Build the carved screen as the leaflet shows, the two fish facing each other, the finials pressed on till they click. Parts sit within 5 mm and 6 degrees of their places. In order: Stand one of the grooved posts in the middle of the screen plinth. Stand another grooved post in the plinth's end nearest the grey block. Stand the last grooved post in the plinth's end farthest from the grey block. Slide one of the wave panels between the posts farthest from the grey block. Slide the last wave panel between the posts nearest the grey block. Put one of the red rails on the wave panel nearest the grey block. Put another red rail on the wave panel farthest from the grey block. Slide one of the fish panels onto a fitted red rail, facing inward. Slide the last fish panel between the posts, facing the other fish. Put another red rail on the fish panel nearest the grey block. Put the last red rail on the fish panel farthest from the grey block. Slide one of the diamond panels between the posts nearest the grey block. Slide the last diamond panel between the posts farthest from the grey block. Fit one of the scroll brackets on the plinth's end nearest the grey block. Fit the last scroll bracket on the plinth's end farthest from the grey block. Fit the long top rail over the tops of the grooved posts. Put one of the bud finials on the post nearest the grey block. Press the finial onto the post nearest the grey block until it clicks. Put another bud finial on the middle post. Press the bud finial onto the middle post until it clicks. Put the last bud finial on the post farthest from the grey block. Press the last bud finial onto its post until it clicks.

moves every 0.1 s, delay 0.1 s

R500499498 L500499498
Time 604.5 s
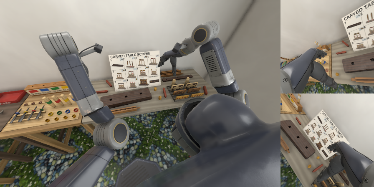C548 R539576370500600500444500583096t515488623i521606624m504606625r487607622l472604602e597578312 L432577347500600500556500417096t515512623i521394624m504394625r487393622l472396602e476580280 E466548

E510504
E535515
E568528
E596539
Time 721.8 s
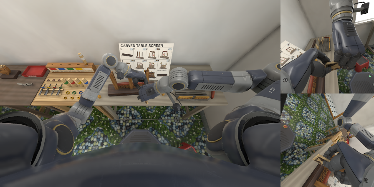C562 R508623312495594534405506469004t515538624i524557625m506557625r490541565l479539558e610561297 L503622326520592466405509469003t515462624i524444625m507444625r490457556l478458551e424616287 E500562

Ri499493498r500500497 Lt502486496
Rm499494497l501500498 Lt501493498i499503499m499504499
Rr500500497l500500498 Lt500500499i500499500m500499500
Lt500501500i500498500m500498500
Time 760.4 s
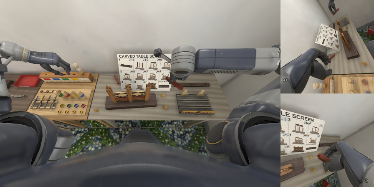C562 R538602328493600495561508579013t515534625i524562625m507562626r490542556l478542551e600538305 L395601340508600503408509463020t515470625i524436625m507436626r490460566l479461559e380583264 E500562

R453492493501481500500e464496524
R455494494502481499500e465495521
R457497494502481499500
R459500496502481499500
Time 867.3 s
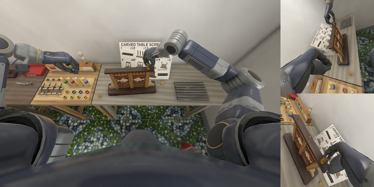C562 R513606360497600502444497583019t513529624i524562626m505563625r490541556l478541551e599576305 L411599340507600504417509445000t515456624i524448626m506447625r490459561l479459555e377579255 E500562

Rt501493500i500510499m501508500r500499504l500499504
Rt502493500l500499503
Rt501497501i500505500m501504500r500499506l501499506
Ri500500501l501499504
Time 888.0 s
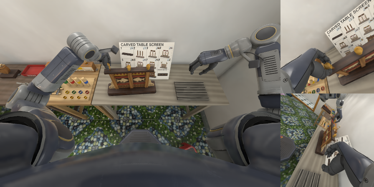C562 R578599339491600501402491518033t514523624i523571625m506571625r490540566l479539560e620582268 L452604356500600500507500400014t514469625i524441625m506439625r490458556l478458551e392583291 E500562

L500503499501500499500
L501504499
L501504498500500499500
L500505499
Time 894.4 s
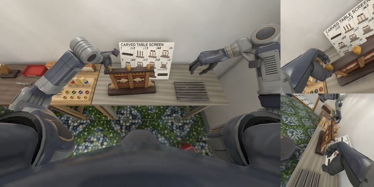C562 R578599339491600501402491518033t514523624i523571625m506571625r490540566l479539560e620582268 L453607355501600501507501400031t514476624i523430625m505429626r490459559l478460553e392586289 E500562

Lt500499500r500500502l500500503
Lr500500502l501500502
L499497499
L499485499r500500502
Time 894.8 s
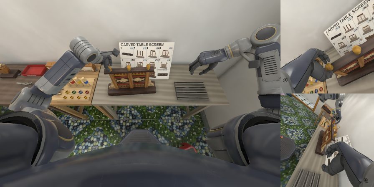C562 R578599339491600501402491518033t514523624i523571625m506571625r490540566l479539560e620582268 L453607355501600501507501400032t515477624i524430625m506430625r490459564l479461558e392586289 E500562

L498473498r500500502l500500501e498483509
L494469495e495481506
L490470491e493485501
L483473485e490489493
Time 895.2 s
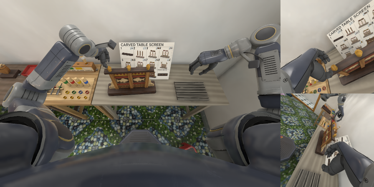C562 R578599338491600501402491518033t514523624i523571625m506571625r490540566l479539560e620582268 L451596354501600501507501400032t515476624i524430625m506430625r490459566l479461560e391580292 E500562

L476476480e486492485
L473477478e485494481
L474478478e485493480
L479483482e485488480
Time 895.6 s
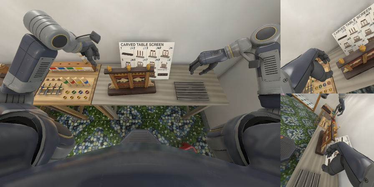C562 R578599338491600501402491518033t514523624i523571625m506571625r490540566l479539560e620582268 L441585346501600501507501400032t515476624i524430625m506430625r490459566l479461560e386576286 E500562

L484488486e487485482
L492493492e492490489
hold
hold
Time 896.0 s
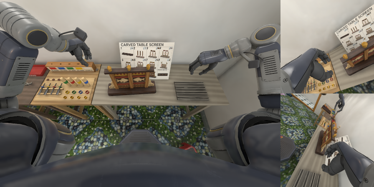C562 R578599339491600501402491518033t514523624i523571625m506571625r490540566l479539560e620582269 L436581342501600501507501400032t515476624i524430625m506430625r490459566l479461560e380571279 E500562

L500500500
hold
hold
hold
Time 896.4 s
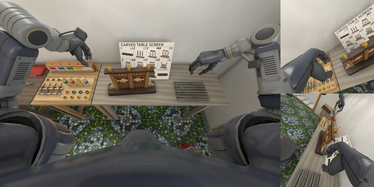C562 R578599339491600501402491518033t514523624i523571625m506571625r490540566l479539560e620582268 L436581342501600501507501400032t515476624i524430625m506430625r490459566l479461560e380571279 E500562

hold
hold
hold
hold
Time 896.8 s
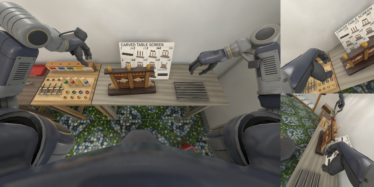C562 R578599339491600501402491518033t514523624i523571625m506571625r490540566l479539560e620582268 L436581342501600501507501400032t515476624i524430625m506430625r490459566l479461560e380571279 E500562

hold
hold
hold
hold
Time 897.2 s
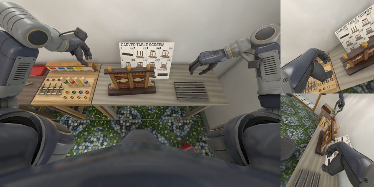C562 R578599339491600501402491518033t514523624i523571625m506571625r490540566l479539560e620582268 L436581342501600501507501400032t515476624i524430625m506430625r490459566l479461560e380571279 E500562

done
